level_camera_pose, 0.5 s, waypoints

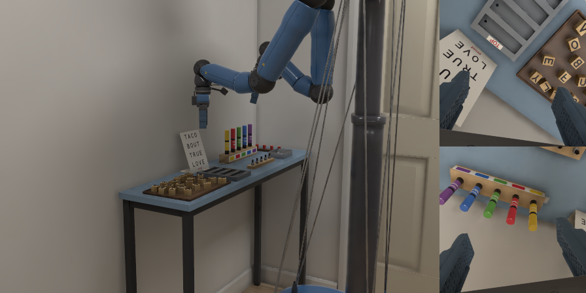R 155 229 2416, -24 95 20, -10 18 -98, 94. L -68 312 2165, 0 100 -1, -1 -1 -100, 94. Base. Camera 531, 0 18 98, 100 0 0
R539557854476595520490518402094 L483578791500600499499499400094 B500500500

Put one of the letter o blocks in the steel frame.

R539557853476595521490519402094 L483578791500600500499500400094 B505488499
